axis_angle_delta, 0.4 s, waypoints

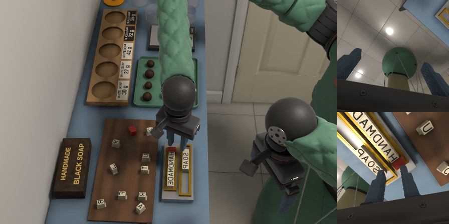R 682 -55 65, -1 0 -100, 67 -75 0, 28. L 595 241 250, 0 0 -100, 0 -100 0, 110. Camera 974 611 1038, -24 -61 -76, -93 36 1

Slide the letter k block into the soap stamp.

right position: 4.2 -2.4 0.0; rotation: 0.00 -0.01 -1.00 46.0
left position: 0.0 0.0 0.0; rotation: 0.45 -0.89 0.00 0.1
